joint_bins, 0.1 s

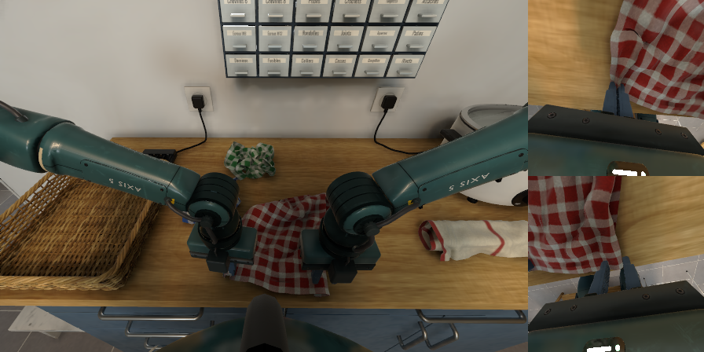R joints 110 33 -122 134 -92 64 -83, 298 -113 940, 1 0 -100, 0 -100 0, 25. L joints 99 26 -115 123 -95 68 -92, 325 71 913, 0 0 -100, -13 -99 0, 2. Torso joints 423. Base. Head 0 42. Camera 113 0 1358, 74 0 -67, 0 -100 0

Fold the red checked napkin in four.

129 127 130 128 131 129 128 78 131 131 130 130 132 131 130 0 128 128 128 128 128 128
